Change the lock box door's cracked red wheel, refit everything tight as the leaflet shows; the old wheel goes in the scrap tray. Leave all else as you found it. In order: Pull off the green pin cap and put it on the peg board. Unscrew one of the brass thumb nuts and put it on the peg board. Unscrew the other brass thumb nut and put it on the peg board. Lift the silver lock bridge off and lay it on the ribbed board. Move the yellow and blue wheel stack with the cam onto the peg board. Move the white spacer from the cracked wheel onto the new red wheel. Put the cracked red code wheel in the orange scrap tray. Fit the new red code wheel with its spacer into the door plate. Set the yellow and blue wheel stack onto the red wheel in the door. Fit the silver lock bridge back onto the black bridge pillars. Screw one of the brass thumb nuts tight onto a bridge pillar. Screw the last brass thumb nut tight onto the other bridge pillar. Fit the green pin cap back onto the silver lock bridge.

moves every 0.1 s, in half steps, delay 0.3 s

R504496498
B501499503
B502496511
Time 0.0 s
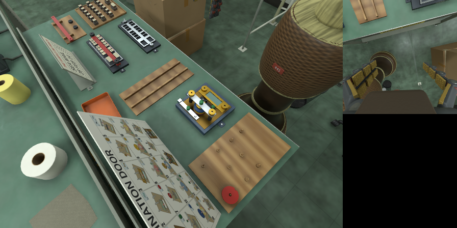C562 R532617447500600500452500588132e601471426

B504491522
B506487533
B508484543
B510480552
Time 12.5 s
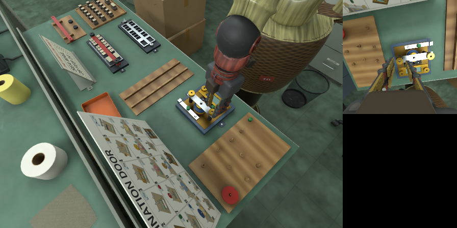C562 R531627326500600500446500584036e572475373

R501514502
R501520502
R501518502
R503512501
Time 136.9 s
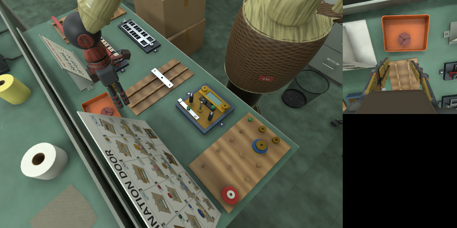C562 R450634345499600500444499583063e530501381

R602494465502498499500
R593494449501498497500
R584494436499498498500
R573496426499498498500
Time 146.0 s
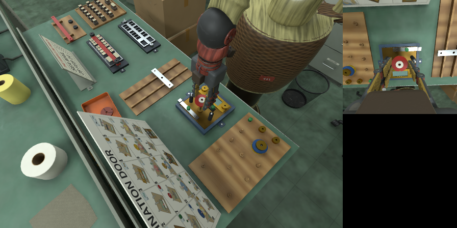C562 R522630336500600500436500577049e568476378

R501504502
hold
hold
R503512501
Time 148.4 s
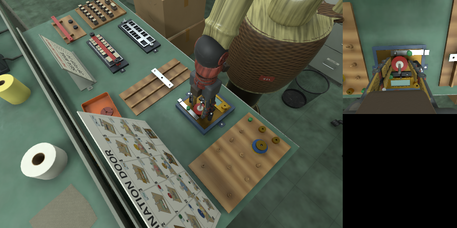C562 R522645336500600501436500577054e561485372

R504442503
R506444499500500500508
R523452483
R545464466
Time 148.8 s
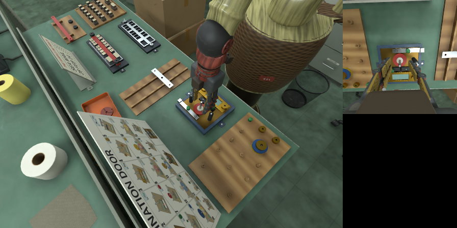C562 R522633336500600500436500577054e567478377

R568480449
R581494440
R584504438500500500500
R583510439
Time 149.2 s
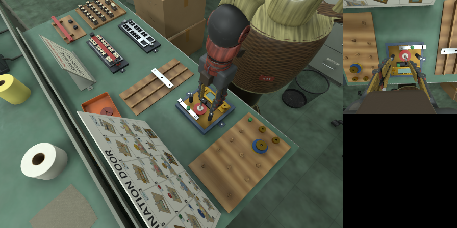C562 R528626331500600500436500577055e572474378

R583512439
R583514439
R583518439
R581526440
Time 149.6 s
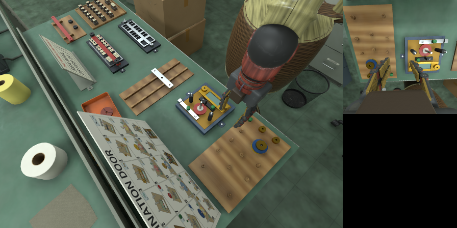C562 R549628315499600501436498577062e582475369

R574534444
R564542454
R541540471
R520536487
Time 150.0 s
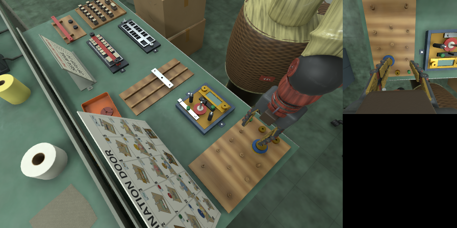C562 R566634302499600501436498577062e589479359

R505522497
R499510503
hold
hold
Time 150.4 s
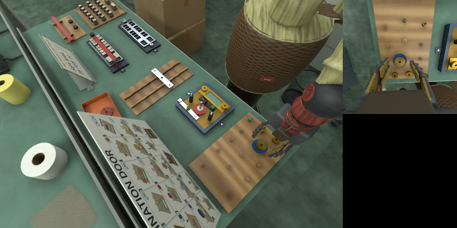C562 R572641297499600501436499577062e591485353

hold
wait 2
R498498501
hold
hold
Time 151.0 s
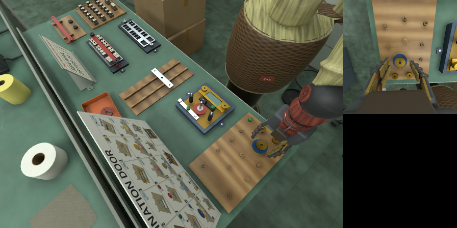C562 R572642297500600500436500577062e590485352

hold
R497510504
R498524505
R498534505
R498532501
R499522503
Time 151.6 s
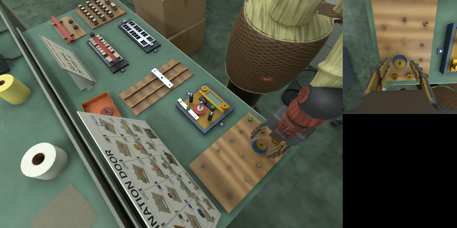C562 R572644298500600500436499577062e590486352

R499506503500500500460
R499500503500500500460
R499500503500500500460
hold
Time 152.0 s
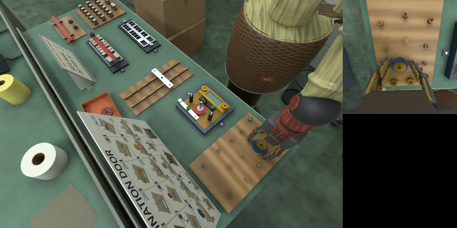C562 R572650298500600501436499577062e589490348

R499500503500500500460
R498500505500500500460
R498500505500502500490
R498500505500500500490
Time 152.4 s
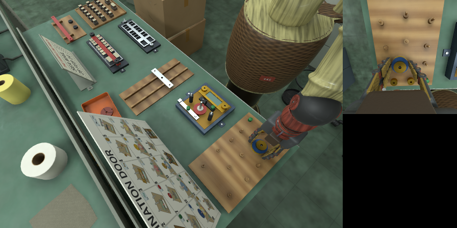C562 R572650297500600500435500576051e589490348

R498500505502500499490
hold
hold
hold
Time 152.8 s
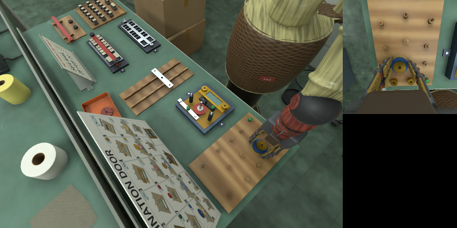C562 R572650297500600500436500576050e588490348

hold
R498488505
R498474505
R498458501
R499446503
R490436510
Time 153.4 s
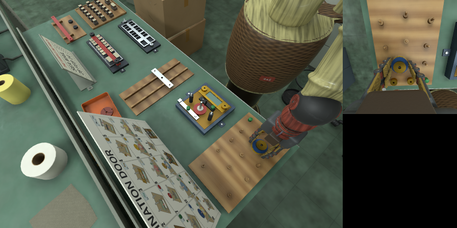C562 R572649298500600501436500577050e589489349

R474432523
R450436539500500500500
R431446554
R421462564
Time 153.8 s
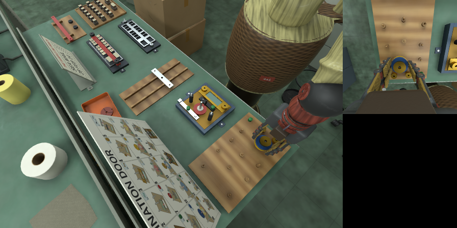C562 R570637299500600500436500577050e590481358

R416472567
R415480565
R416484567
R417488568
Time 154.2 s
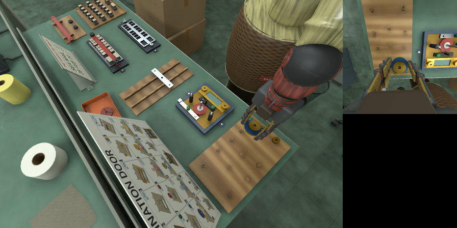C562 R558628309500600500436500577050e586475366

R417492568
R419500565
R425506559
R446516543
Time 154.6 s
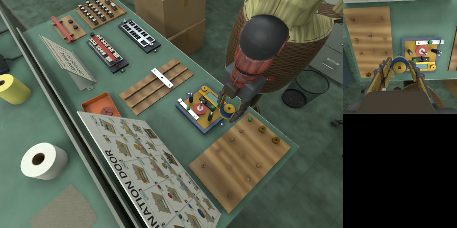C562 R539625323501600500436501577050e578473375

R471522525
R490518510
R499508503
R503502501
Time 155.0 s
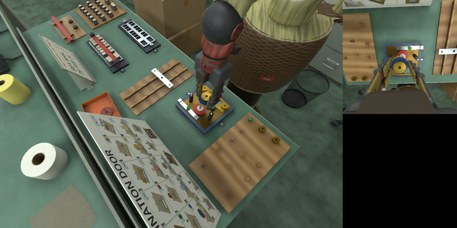C562 R523626335501600500436501577050e570475379

hold
hold
hold
hold
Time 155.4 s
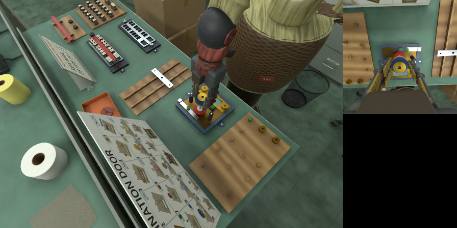C562 R522630336500600501436499577050e568476378

hold
R504494500
hold
hold
hold
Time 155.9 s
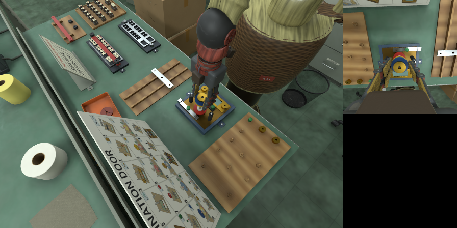C562 R522630336500600501436499577050e568476378

R501500502
R500504500
R500508500
R501510502
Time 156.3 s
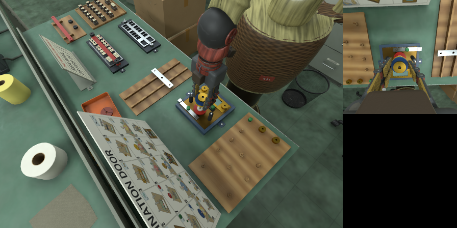C562 R522630336500600501436499577050e568476378

R504508503
R503504501
hold
hold
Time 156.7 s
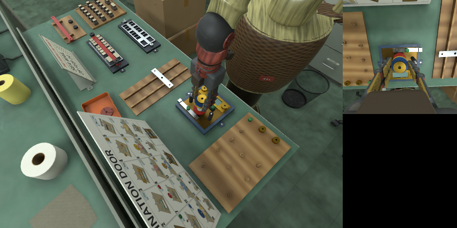C562 R521632335500600501436499577050e567478377

R501496502
hold
R503500501
R503514501
R501532502
R501538502
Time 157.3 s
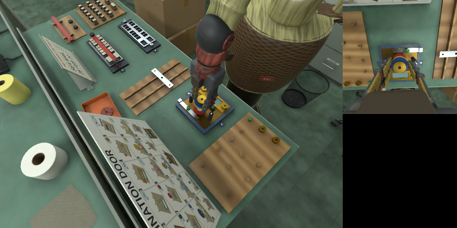C562 R521633335500600501436500577050e566478377

R501534502
R503518501
R503504501498500501510
R503498501498500501505
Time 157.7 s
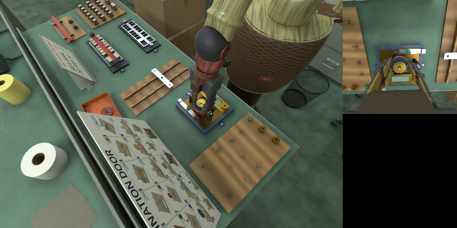C562 R521640335500600501436499577050e563482374

R503500501
hold
hold
hold
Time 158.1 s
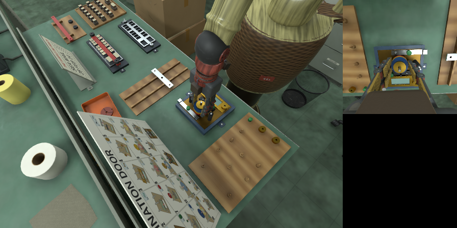C562 R521642335500600500436500577050e562484373

hold
hold
hold
hold
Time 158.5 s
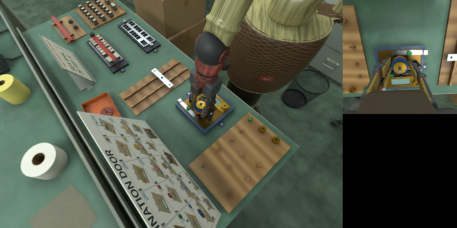C562 R521643335500600500436500577055e562484373

R503476501
R503452501
R503434501
R503432505500498500483
R492446514502484499500
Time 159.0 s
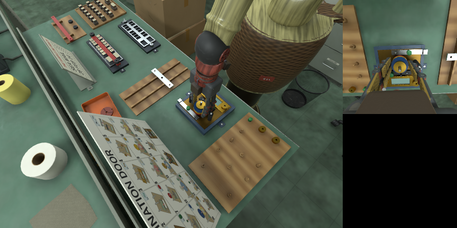C562 R521640335500600500436500577055e564481375

R481464524502470499500
R474482532500466500500
R470490537500464500500
R469496540500464500500
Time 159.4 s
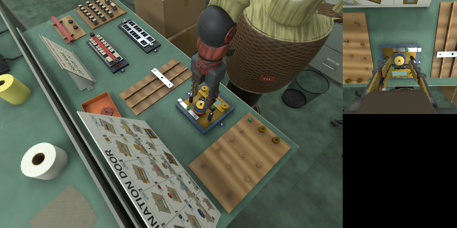C562 R520627337500600500430500571055e568475380

R469498540501464502500
R469502540501464502500
R471502539501464502500
R471504539500464500500
